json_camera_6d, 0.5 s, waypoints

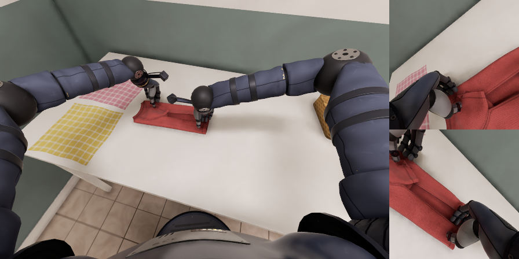R 20 -32 670, -3 70 72, 15 -71 69, 25, tips 15 27 124, 21 67 125, 4 67 125, -12 67 121, -28 69 110. L -183 -128 721, -3 74 67, -15 66 -73, 25, tips 15 -27 124, 21 -67 126, 4 -67 125, -12 -67 122, -28 -68 109. Base. Head -5 55. Camera 559, 0 -57 -82
{"right": {"position": [0.020, -0.032, 0.670], "rotation": [-0.989, -0.122, 0.083, 0.145, -0.708, 0.691], "gripper": 0.025, "thumb": [0.015, 0.027, 0.124], "index": [0.021, 0.067, 0.125], "middle": [0.004, 0.067, 0.125], "ring": [-0.012, 0.067, 0.121], "little": [-0.028, 0.069, 0.110]}, "left": {"position": [-0.183, -0.128, 0.721], "rotation": [0.989, 0.120, -0.087, -0.146, 0.663, -0.735], "gripper": 0.025, "thumb": [0.015, -0.027, 0.124], "index": [0.021, -0.067, 0.126], "middle": [0.004, -0.067, 0.125], "ring": [-0.012, -0.067, 0.122], "little": [-0.028, -0.068, 0.109]}, "base": [0.000, 0.000, 0.000], "head": [-0.086, 0.959]}

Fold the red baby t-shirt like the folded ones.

{"right": {"position": [0.022, -0.036, 0.671], "rotation": [-0.989, -0.125, 0.084, 0.150, -0.800, 0.580], "gripper": 0.025, "thumb": [0.015, 0.026, 0.124], "index": [0.021, 0.067, 0.125], "middle": [0.004, 0.067, 0.125], "ring": [-0.012, 0.067, 0.121], "little": [-0.027, 0.068, 0.110]}, "left": {"position": [-0.182, -0.132, 0.722], "rotation": [0.989, 0.124, -0.083, -0.148, 0.735, -0.662], "gripper": 0.025, "thumb": [0.015, -0.027, 0.124], "index": [0.021, -0.066, 0.126], "middle": [0.004, -0.066, 0.125], "ring": [-0.012, -0.067, 0.121], "little": [-0.028, -0.068, 0.109]}, "base": [0.000, 0.000, 0.000], "head": [-0.088, 0.959]}
